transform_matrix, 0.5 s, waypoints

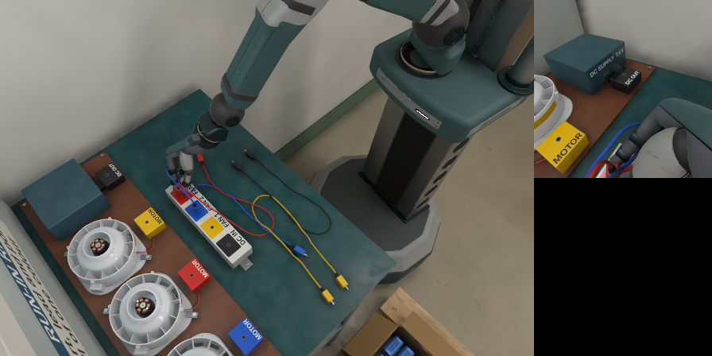R 694 -116 64, 49 47 -74, 39 -87 -30, 1, tips 8 31 125, 17 52 126, 6 41 64. Camera 793 427 914, -29 -44 -85, -83 56 -1
matrix: 0.782 0.385 0.490 0.694 0.137 -0.873 0.468 -0.116 0.608 -0.299 -0.735 0.064; gripper: 0.001; thumb: 0.008 0.031 0.125; index: 0.017 0.052 0.126; middle: 0.006 0.041 0.064

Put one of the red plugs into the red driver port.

matrix: 0.778 0.388 0.494 0.693 0.140 -0.873 0.467 -0.116 0.612 -0.294 -0.734 0.057; gripper: 0.000; thumb: 0.016 0.052 0.119; index: 0.020 0.037 0.120; middle: 0.007 0.043 0.071
